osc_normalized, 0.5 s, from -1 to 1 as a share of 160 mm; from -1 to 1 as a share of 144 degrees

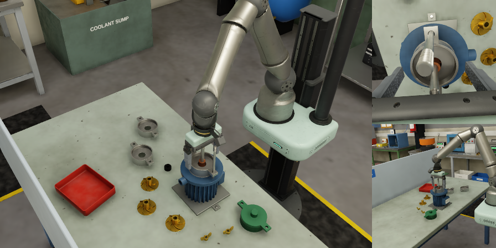R 495 66 178, 0 0 -100, 100 -6 0, 106. Base. Camera 1121 710 1117, -49 -57 -66, -76 65 1

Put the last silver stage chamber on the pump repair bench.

[-0.001, 0.002, -0.063, 0.000, 0.000, 0.000, -0.92, 0.000, 0.000, 0.000]
